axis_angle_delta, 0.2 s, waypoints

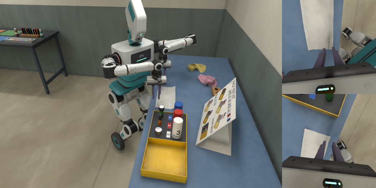R 437 -106 83, -1 2 -100, -65 -76 -1, 28. L 284 98 81, 0 -2 -100, -65 -76 1, 28. Base. Camera 1242 -895 888, -64 52 -57, 64 77 -1

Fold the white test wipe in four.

right position: -0.4 0.4 0.0; rotation: -0.02 -0.12 0.99 8.6
left position: 0.7 0.7 -0.1; rotation: 0.02 0.11 0.99 8.3; gripper: 3.2
base: 0.0 0.0 0.0
